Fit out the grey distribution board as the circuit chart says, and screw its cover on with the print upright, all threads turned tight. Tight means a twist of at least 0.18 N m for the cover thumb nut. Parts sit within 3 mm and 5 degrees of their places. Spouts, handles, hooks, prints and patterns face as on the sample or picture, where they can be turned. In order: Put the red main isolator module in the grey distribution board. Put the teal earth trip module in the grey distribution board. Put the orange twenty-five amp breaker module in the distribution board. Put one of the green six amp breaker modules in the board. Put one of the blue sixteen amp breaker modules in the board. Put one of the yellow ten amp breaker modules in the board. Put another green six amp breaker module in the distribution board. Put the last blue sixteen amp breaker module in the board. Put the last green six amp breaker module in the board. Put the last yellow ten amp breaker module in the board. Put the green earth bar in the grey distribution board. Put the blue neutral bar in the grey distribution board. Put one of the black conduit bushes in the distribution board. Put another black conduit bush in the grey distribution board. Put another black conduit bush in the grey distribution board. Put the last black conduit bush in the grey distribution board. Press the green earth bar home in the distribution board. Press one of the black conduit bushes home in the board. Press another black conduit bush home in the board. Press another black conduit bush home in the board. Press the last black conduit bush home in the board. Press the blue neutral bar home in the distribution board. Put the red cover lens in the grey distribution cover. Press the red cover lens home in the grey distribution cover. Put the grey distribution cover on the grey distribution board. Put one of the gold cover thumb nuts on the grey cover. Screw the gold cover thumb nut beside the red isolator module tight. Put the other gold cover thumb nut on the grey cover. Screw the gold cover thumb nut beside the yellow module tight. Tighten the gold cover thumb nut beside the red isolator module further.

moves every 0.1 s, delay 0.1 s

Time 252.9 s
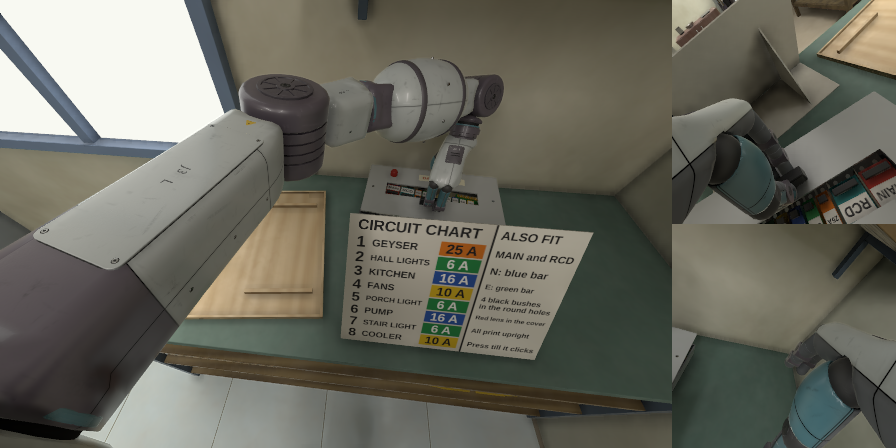C552 R643556305500600500556500583119t521486652i530630654m506630655e663512172 L567627366503600509531490594007t521457653i528429654m506430653e486552330 E503552

L500500500501503502500
hold
hold
L500499500501500500500
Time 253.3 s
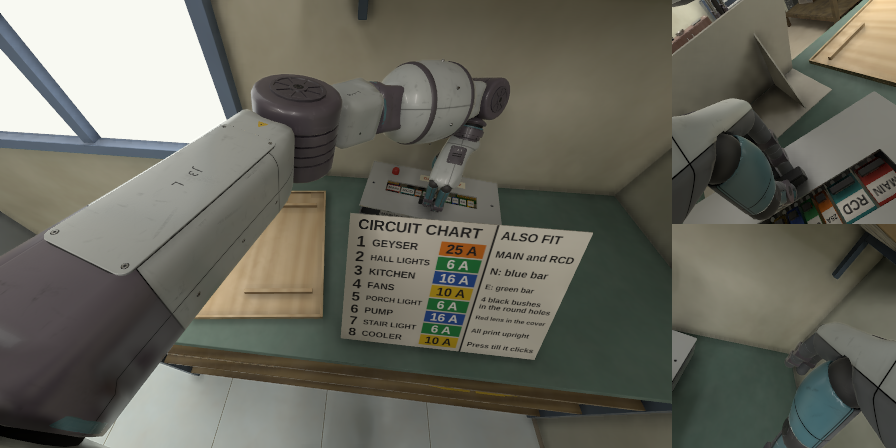C552 R643555305500600500556500583119t521486652i530630654m506630655e663512172 L567627366500600510536491593007t521457653i528429654m506430653e489552329 E503552

hold
hold
L501501499
L501504499
